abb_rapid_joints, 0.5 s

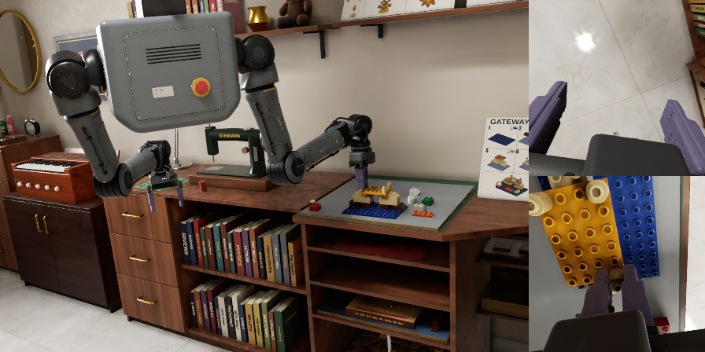R joints -6 6 65 103 28 -108 52, 137 -636 866, 0 0 -100, -59 81 0, 14. L joints 15 -9 -29 79 -5 -97 35, 463 -12 829, 0 0 -100, 0 -100 0, 94. Torso joints 497. Base. Camera -1371 257 1367, 91 -33 -25, -36 -93 -9
T_ROB_R: MoveAbsJ [-6.5,5.8,65.2,103.0,28.4,-107.5,51.8], vmax, fine, tool0;
T_ROB_R: g_MoveTo 14.3;
T_ROB_L: MoveAbsJ [15.2,-9.3,-28.9,79.0,-4.9,-96.8,35.1], vmax, fine, tool0;
T_ROB_L: g_MoveTo 94.0;
Set_torso [496.5];
Set_base [0.0,0.0,0.0];

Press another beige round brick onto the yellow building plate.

T_ROB_R: MoveAbsJ [-5.8,5.6,66.0,102.5,28.4,-107.3,51.0], vmax, fine, tool0;
T_ROB_R: g_MoveTo 24.3;
Set_base [0.0,-0.2,0.0];
